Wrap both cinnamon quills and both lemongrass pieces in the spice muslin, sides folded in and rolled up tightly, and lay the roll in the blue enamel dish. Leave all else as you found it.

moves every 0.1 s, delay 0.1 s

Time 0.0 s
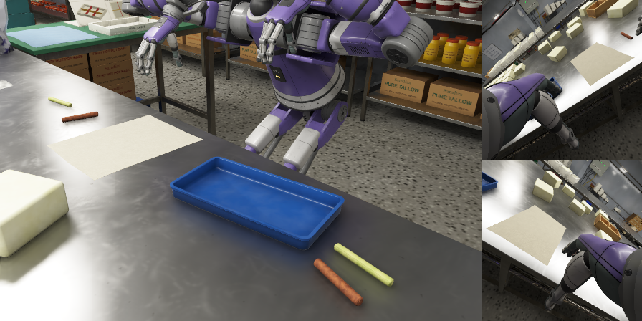C527 R445585560500600500428500430096t515488623i521606624m504606625r487607622e414549635 L523564515500600500572500570096t515512623i521394624m504394625r488393622e601558520

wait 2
Li501500500r500511501
Li502500500m501500500r500542494
Li502500500m502500500r502564467
Lr503551448
Lr502524455
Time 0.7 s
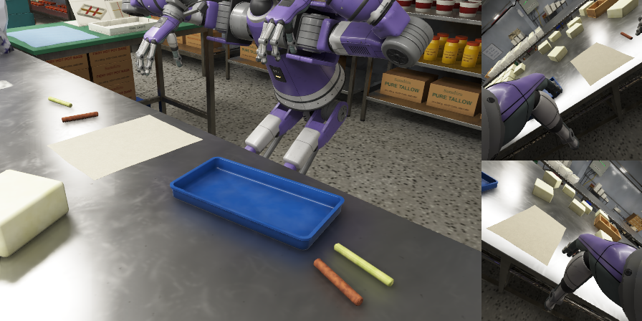C527 R445585560500600500428500430096t515488623i521606624m504606625r487607622e414549635 L523564515500600500572500570096t515512623i523395624m505394625r488437614e601558520

Lr501503476
Lr500500492
Lr500500496
Lr500500498
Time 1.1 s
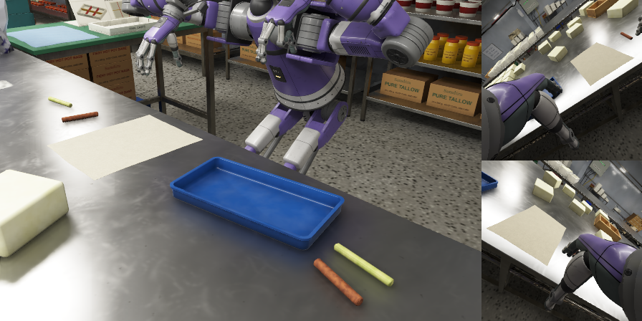C527 R445585560500600500428500430096t515488623i521606624m504606625r487607622e414549635 L523564515500600500572500570096t515512623i523394624m506394625r490460568e601558520

Ri501500500r500489501
Ri502500500m501500500r500458494
Rm502500500r502437467
Rm502500500r503449447
